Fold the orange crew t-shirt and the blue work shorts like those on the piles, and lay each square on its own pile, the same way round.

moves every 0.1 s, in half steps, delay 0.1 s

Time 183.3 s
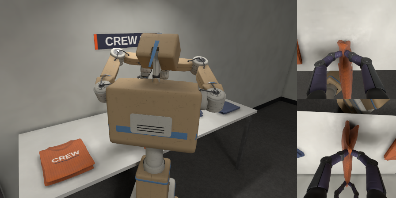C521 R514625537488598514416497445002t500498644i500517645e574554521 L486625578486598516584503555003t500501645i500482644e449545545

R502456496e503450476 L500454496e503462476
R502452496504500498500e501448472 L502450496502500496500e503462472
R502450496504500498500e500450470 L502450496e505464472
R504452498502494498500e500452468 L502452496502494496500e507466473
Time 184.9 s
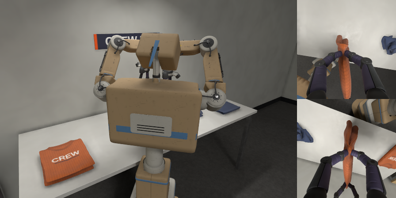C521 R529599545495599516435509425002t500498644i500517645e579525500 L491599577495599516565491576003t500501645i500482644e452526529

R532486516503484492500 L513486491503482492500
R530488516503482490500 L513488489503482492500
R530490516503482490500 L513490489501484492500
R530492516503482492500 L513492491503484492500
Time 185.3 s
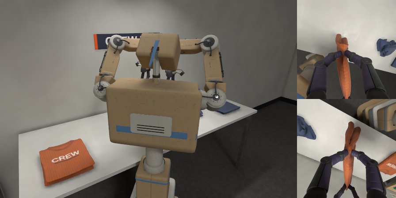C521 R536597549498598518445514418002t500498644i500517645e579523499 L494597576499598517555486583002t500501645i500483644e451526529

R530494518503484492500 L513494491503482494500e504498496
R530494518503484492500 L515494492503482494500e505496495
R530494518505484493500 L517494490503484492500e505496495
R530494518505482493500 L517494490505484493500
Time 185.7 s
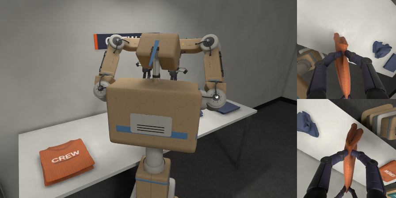C521 R542596553501598519456518412002t500499644i500517645e580523498 L497596575501598519544482588002t500501645i500483644e451525528

R528494517505482493500 L516494488505482493500
R528494519505484495500 L515494490505482493500
R528496519505484495500 L517496490505484493500
R524496517505484493500 L517496490503486494500
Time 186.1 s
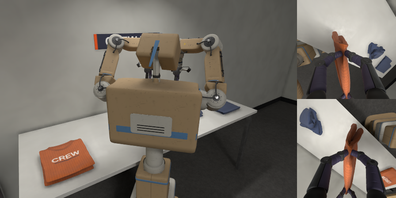C521 R548595557503597522468522408002t500499644i500517645e581522497 L501595573504597523531477592002t500501645i500483644e451525527

R522496515505486493500 L515496490503486494500
R517496510503490494500 L511496491502488496500
R511498507502492498500 L507498493502492498500
R506498503
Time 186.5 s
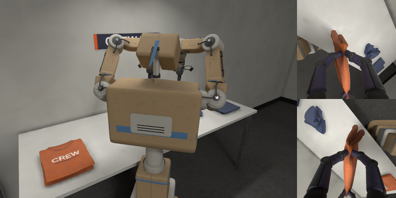C521 R553595561505597525478525406002t500499644i500517645e582522497 L504595572505597525522475594002t500501645i500483644e452525527

L500498496500498498500
hold
hold
hold
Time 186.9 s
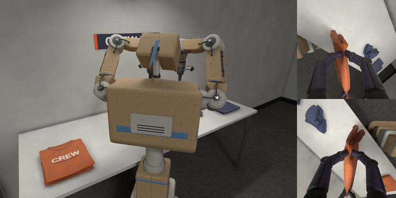C521 R554595562504597526480526406002t500499644i500517645e583522497 L505595572505597525519474595002t500501645i500483644e452525528

hold
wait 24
B499501503
B495505511
B490510523
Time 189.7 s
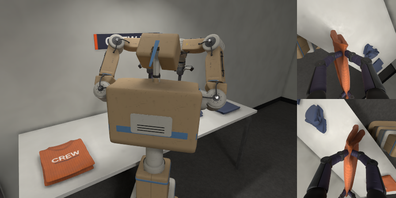C521 R553595562504597526480526405002t500499644i500517645e583522497 L504595572505597525519474595002t500501645i500483644e452525527

B485516535
B480521546
B474525557
B470529566
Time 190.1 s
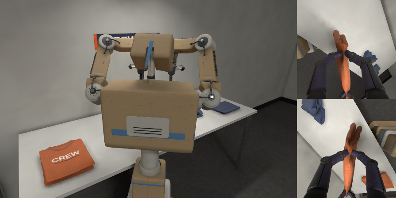C521 R534595561501597526491526404002t500499644i500517645e572522499 L484595565502597526509474596002t500501645i500483644e439525517

B468531571
R502498498 B464534579
B462535583
B462536583
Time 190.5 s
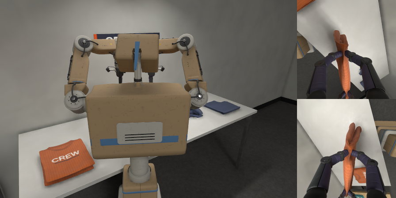C521 R497595553496597526511526404002t500499644i500517645e549522500 L448595547497597526488474596002t500501645i500483644e415525492

B462536582
B463535581
B464534578
B467531571
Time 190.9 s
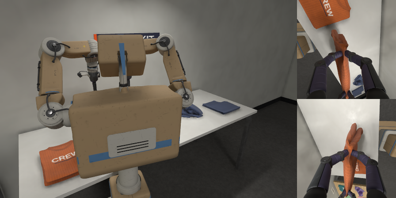C521 R460595535491597524533526409001t500499644i500517645e522522496 L413595517491597525467474591002t500501645i500483644e394525456

B470528565
B475524556
B480521546
B485515534
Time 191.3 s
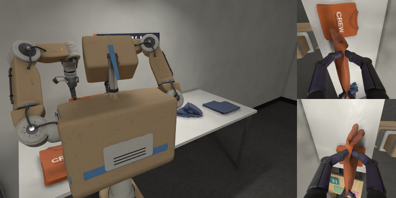C521 R435595515486597522548526417001t500499644i500517645e502522488 L392595490487597523451474583002t500501645i500483644e384525425

B490510522
B495505511
B499509503
B501521500
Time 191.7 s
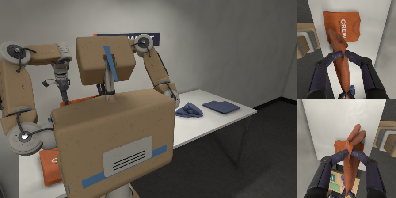C521 R428595509485597521553526419001t500499644i500517645e495523484 L386595481486597522447474580002t500501645i500483644e381525413

B502537499
B502548499
B502555500
B503555500
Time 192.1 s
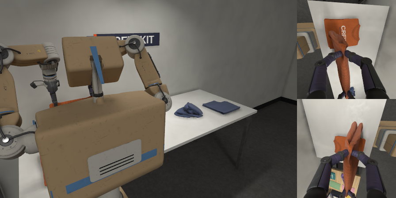C521 R414595500485597521553526419001t500499644i500517645e482522477 L372595473486597522446474580002t500501645i500483644e369525405

B502548500
R511498505500500500500 B501538500
B501521501
hold
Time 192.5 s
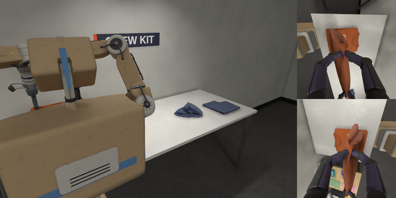C521 R398595491486597522553526419001t500499644i500517645e467522467 L356595463486597522447474580002t500501645i500483644e353525396

hold
hold
hold
hold
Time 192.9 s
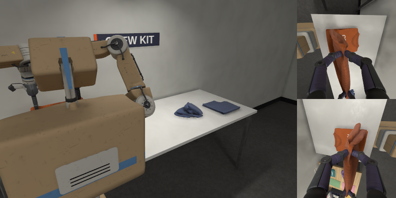C521 R399595491485597521553526419001t500499644i500517645e465522466 L357595463485597522447474580002t500501645i500483644e351525395

hold
hold
hold
hold
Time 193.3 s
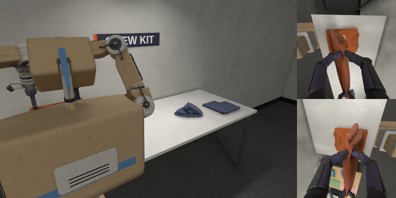C521 R398595491485597522553526419001t500499644i500517645e464522466 L356595463486597522446474580002t500501645i500483644e351525394

hold
hold
hold
hold
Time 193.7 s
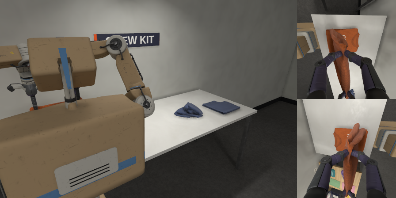C521 R398595491485597522553526419001t500499644i500517645e465522466 L356595463486597522446474580002t500501645i500483644e351525394

hold
hold
hold
hold
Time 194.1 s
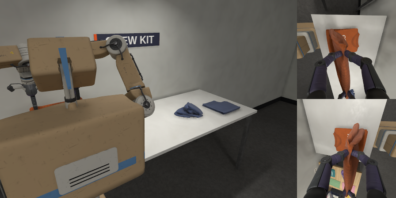C521 R398595491485597522553526419001t500499644i500517645e465522466 L356595463486597522446474580002t500501645i500483644e351525394

hold
hold
hold
hold
hold
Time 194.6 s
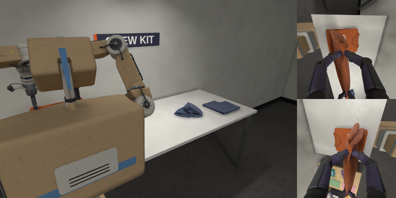C521 R398595491485597522553526419001t500499644i500517645e465522466 L356595463486597522446474580002t500501645i500483644e351525394

hold
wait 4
R498498504502500502500 L498498504502500502500
R493498511506500503500 L493498511506500503500
R488498519507500505500 L488498519507500505500
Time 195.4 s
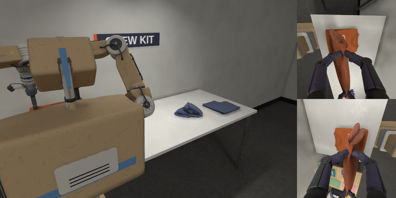C521 R397595492484596522553527420001t500499644i500517645e465522466 L356595464485596522447473580002t500501645i500483644e351525395

R483498524509500505500 L483498522509498505500
R483498526509498505500 L483498524509498507500
R483498526511498507500 L483498526511500507500
R483498526511500507500 L483498526511500507500
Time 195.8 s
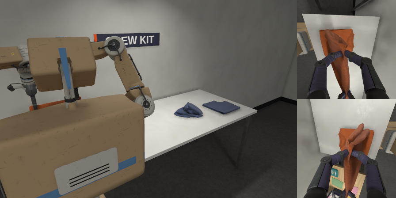C521 R394595497481594528552534422001t500499644i500517645e463524466 L352595469481594528447466578002t500501645i500483644e351526396

R485498526511500507500 L483498526511500507500
R483500526509500507500 L483500526509500507500
R483500526509500507500 L483500526509500507500
R483500526511498507500 L483500526511500507500
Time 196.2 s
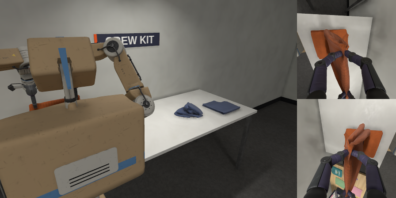C521 R390595503477591534550541424001t500499644i500517645e461525468 L348595475477591534449459576002t500501645i500483644e351527398

R483498526511498507500 L483498524511500507500
R483500526511500507500 L483498524511498507500
R483500526511500507500 L483500526511498507500
R483500526511500507500 L483500526511500507500
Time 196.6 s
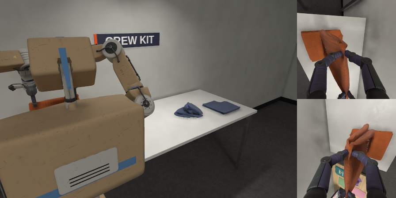C521 R386596509473587540549549427001t500499644i500517645e460527469 L344596481472587540451451572002t500501645i500483644e351529399

R483500528511500507500 L483500526511500507500t500475483
R483500526511500507500 L483500526511500507500
R483500526511498507500 L483500526511500507500
R483500526511498507500 L483500526511500507500
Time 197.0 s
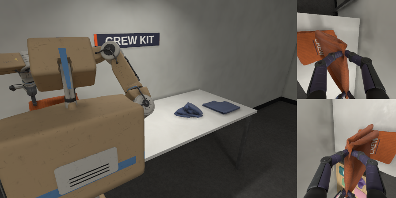C521 R381596515468583546546556431001t500499644i500517645e458529470 L340596487468583546454444568002t500501645i500483644e351531401

R485502526511500507500 L483502526511500507500
R483502526511500507500e486522514 L483504524511500507500
R483504526511500507500e486524516 L483504524511500507500
R485504524511500507500 L483504524511500507500
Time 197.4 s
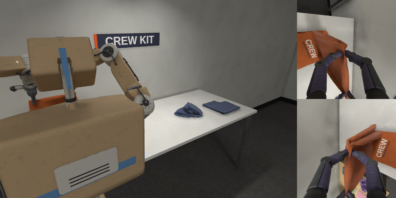C521 R377597522465578552544563436001t500499644i500517645e456532472 L336597494464577552457437564002t500502645i500483644e350534404

R485504524511500507500 L483504526511500507500
R483504524511500507500 L483506524511500507500
R483508526511500507500 L483506526511500507500
R483508526511500507500e488532521 L483506526511500507500
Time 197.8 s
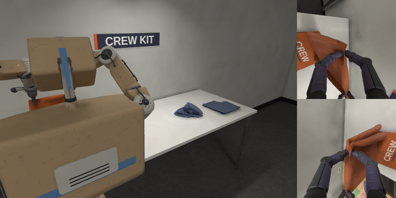C521 R373599528461572558541570441001t500499644i500517645e454535474 L332599500461572558460430559002t500502645i500483644e350537406

R485508526511500507500e489534521 L483508524511500507500
R485508526511500507500e489534521 L485508524511500507500
R485508524511500507500e490534519 L485508524511500507500e492530517
R485506524511500509500e489538521 L483508524511500507500e486536518
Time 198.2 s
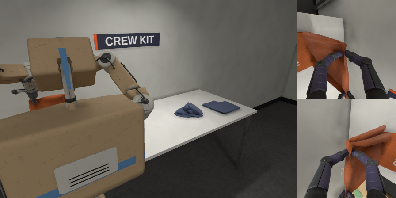C521 R370601534458566562537575446001t500499644i500517645e452541478 L329601506457565562463424554002t500502645i500483644e349540409

R485510524511500507500e490540519 L483510522511500507500e484540518
R485508522511500507500 L485508522509500507500
R488508519509500507500 L486506518509500505500
R492504515507500505500 L490504515507500505500
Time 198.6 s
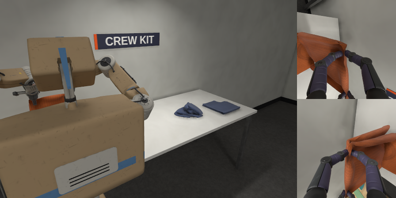C521 R366603539455559567533581451001t500499644i500517645e450547481 L325603511454559566467419549002t500502645i500483644e347547412

R495502509506500503500 L493504509506500503500
R498500504504500502500 L498500504504500502500
hold
Li500535481
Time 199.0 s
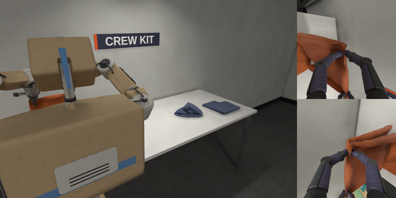C521 R364604542454556569531583454001t500499644i500517645e449549482 L323604514453556568468417546002t500502645i500483644e347549413

R502496496
hold
hold
R500496496
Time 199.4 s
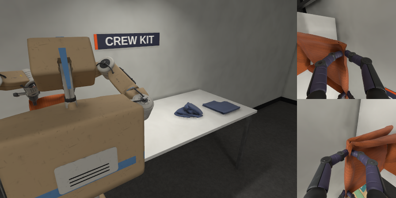C521 R364604541454556569531583454001t500499644i500517645e449549482 L323604513453556568468417546002t500502645i500483644e347549413

R501496494 L501498494
hold
hold
L502496496
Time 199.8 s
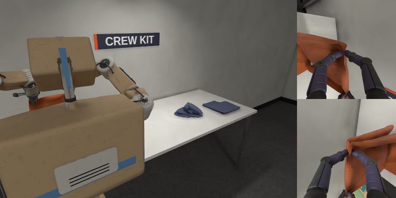C521 R364604541454556569531583454001t500499644i500517645e449549482 L323604513453556568468417546002t500502645i500483644e346549413

hold
hold
hold
hold
hold
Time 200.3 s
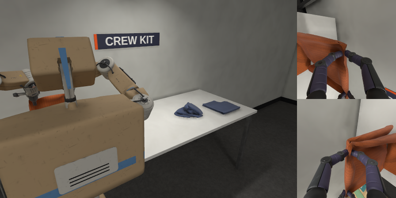C521 R364604541454556569531583454001t500499644i500517645e449549482 L323604513453556568468417546002t500502645i500483644e346549413

hold
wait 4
R500496500 L500496500
R498496504 L498498504
R495498507502500502500 L495498505502500500500
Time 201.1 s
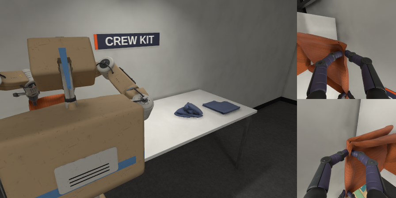C521 R364604541454556569531583454001t500499644i500517645e449549481 L323604513453556568468417546002t500502645i500483644e347549413

R495500509504500502500 L493498507504500502500
R495500511 L491498509
R495500509504498502500 L493502509504500502500
R495504507504498502500 L495504507
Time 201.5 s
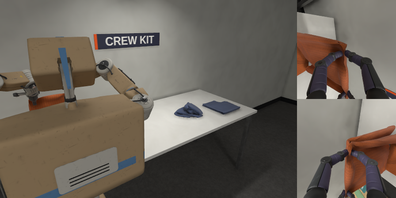C521 R362604544453555569531584455001t500499644i500517645e447551481 L321604516453555569469416545002t500502645i500483644e347551414

R498510504504500502500 L498508504504502502500
R502512500e495524509 L500510498e491522505
R502514496e499524512 L501512494502500500500e489524505
R505514495 L503514494
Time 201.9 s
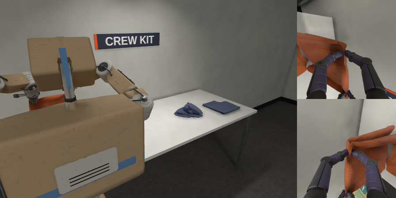C521 R361606545452553570530585456001t500499644i500516645e447554482 L320606517452553570471415544002t500502645i500483644e346553415

R505512495 L503514494
R505512493 L505512493
R505510493 L505510493
R505508495 L505508493
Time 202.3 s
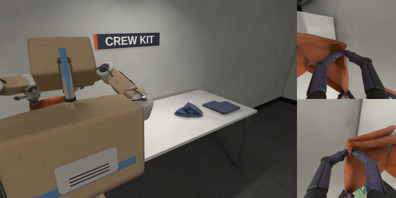C521 R362610545452553570530585456001t500499644i500516645e447556484 L321610517452553570470415543002t500502645i500483644e345555415

R505504495 L503506494
hold
hold
L502496496
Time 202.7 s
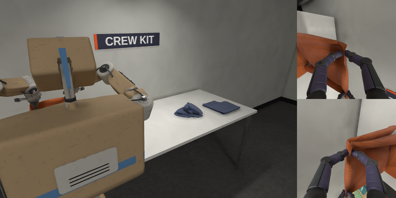C521 R362611544452553570530585456001t500499644i500516645e448556484 L321611516452553570470415543002t500502645i500483644e344556415

hold
hold
R507502491 L505500491498500500500
R512506483498500498500 L510506483
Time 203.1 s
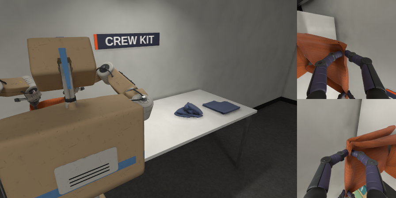C521 R362611544452553570530585456001t500499644i500516645e448556484 L321611516452553570470415543002t500502645i500483644e344556415

R517512476 L515510474496500498500
R520514470496500498500 L520514468496500498500
R522518468494500497500 L520516466494500497500
R522518466494500497500 L522518466494498497500
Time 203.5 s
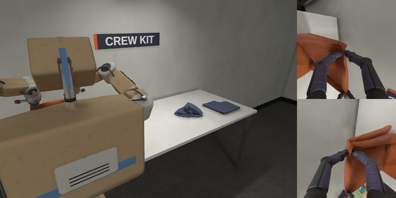C521 R365614540453554569531584455001t500499644i500517645e449555485 L324614512453555569469416545002t500502645i500483644e343555414

R522518468495500495500 L522516468495498495500
R522516468495500495500 L522516466495500495500
R522516468495500495500 L518516466495500495500
R520516468495500495500 L520518468493500495500
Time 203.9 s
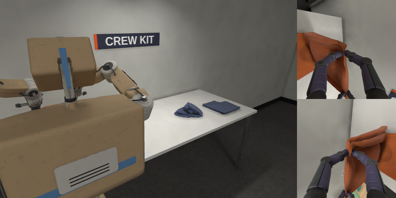C521 R369618534454558567533581452001t500499644i500517645e452555486 L328618506454558567467419548002t500502645i500483644e341554412

R520518470495500495500 L520520470492500497500
R522520470493500495500 L522520470492500497500
R522522470493500495500 L520522470495500495500
R520522470495500495500 L520522470495500495500
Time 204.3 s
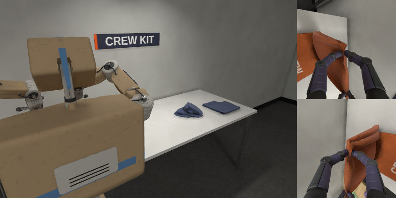C521 R373623528456562564535578449001t500499644i500517645e453554487 L332623500456563564465422552002t500501645i500483644e340554412

R517524472495500495500 L518522470495500495500
R517524472495500495500 L517524472493500495500
R519524472494500497500 L517524472
R519522472494500497500 L517524472494500497500
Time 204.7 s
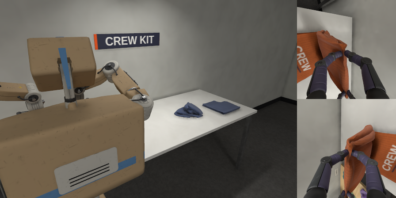C521 R376628523458566562538575445001t500499644i500517645e453555488 L335628494458567562463425555002t500501645i500483644e338555411

R519524472495500495500e496504500 L520524470492500497500e504504504
R519524472495500495500 L519524472493498495500e505504505
R517522472495500495500 L519522472495498495500
R517524472495500495500 L519524472494500497500
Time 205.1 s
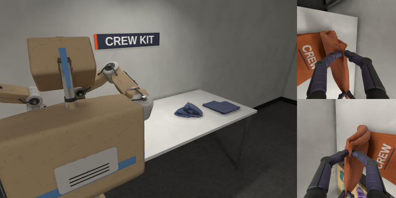C521 R380634518459570559539572443001t500499644i500517645e453556488 L339633489460570559461429558002t500501645i500483644e339555412

R517524472494500497500 L517522474494500497500
R517524472494500497500 L517524472494500497500
R519524472495500495500 L518526470495500495500
R517524472495500495500 L517526472495500495500
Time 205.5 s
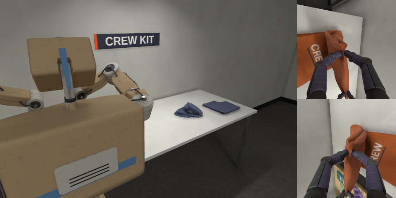C521 R383639512461573556541568440001t500499644i500517645e453558489 L342639484461573556459432561002t500501645i500483644e339557413

R517522474496500496500 L515522476494500497500
R515520478496500498500 L515518478496500498500
R512516483496500498500 L512514481496500498500
R510510487 L510510485
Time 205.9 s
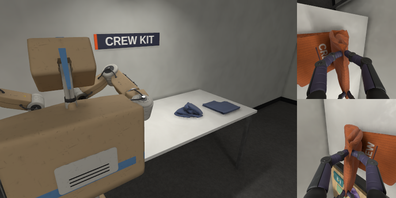C521 R387645507463576554543566438001t500499644i500517645e452560489 L345644479463576554458435563002t500501645i500483644e338559413

R505504491
hold
hold
hold
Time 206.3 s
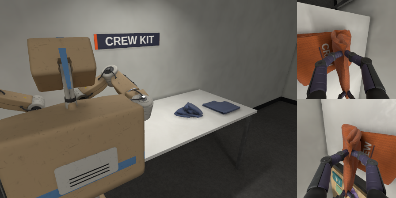C521 R388646506463576553543565437001t500499644i500517645e451561489 L346646477464577553457436563002t500501645i500483644e339560414

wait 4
R505504493498500498500 L505504491498500498500
R510510485 L510512485
R513518477496500498500 L513520477496500498500
R515522472494500497500 L515524474496500498500
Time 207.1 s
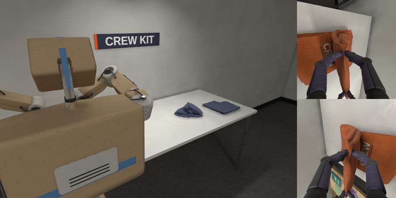C521 R388648504464577552544563436001t500499644i500517645e451562489 L347648476464578552456437564002t500501645i500483645e338561414

R517526472495500495500 L517526472494498497500i500536480
R517526472495500495500 L517526472494498497500
R517526472495500495500 L517528472495500495500
R515526472495500495500e490514497 L517528472495500495500
